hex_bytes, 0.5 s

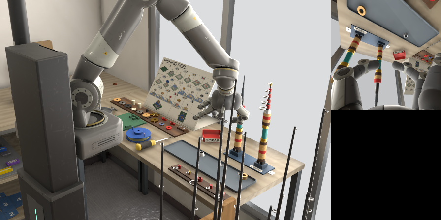R 259 641 1402, 16 89 44, -92 -3 40, 31, tips 0 -28 158, 30 125 157, 0 26 160, -30 124 157. Base. Camera 856, 1 39 92, 100 -1 0

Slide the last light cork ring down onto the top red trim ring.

9526E89328797F894ACC0800800800800800800800800800800800800800800800
